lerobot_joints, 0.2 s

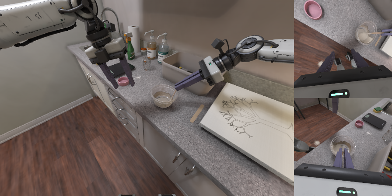R joints 120 53 -126 94 -32 51 116, 522 -149 120, 14 70 -70, 98 -19 0, 8. L joints 107 32 -91 84 -66 88 47, 500 101 152, -2 -26 -97, -11 -96 26, 70. Torso joints 352. Base. Head 0 45. Camera 151 0 414, 71 0 -71, 0 -100 0
{"right_j1.pos": 120.0, "right_j2.pos": 52.5, "right_j3.pos": -126.0, "right_j4.pos": 93.6, "right_j5.pos": -31.5, "right_j6.pos": 50.6, "right_j7.pos": 115.8, "right_grip.pos": 6, "left_j1.pos": 107.4, "left_j2.pos": 32.3, "left_j3.pos": -91.4, "left_j4.pos": 83.7, "left_j5.pos": -65.9, "left_j6.pos": 88.2, "left_j7.pos": 46.7, "left_grip.pos": 54, "t1.pos": 352.2, "forward.pos": 0.0, "left.pos": 0.0, "turn_left.pos": 0.0, "pan.pos": -0.1, "tilt.pos": 45.0}

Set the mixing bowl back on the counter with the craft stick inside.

{"right_j1.pos": 120.1, "right_j2.pos": 52.5, "right_j3.pos": -126.0, "right_j4.pos": 93.5, "right_j5.pos": -31.5, "right_j6.pos": 50.7, "right_j7.pos": 115.9, "right_grip.pos": 17, "left_j1.pos": 108.7, "left_j2.pos": 32.7, "left_j3.pos": -92.9, "left_j4.pos": 83.8, "left_j5.pos": -64.6, "left_j6.pos": 88.2, "left_j7.pos": 46.1, "left_grip.pos": 54, "t1.pos": 351.5, "forward.pos": -0.1, "left.pos": 0.0, "turn_left.pos": 0.0, "pan.pos": -0.1, "tilt.pos": 45.0}
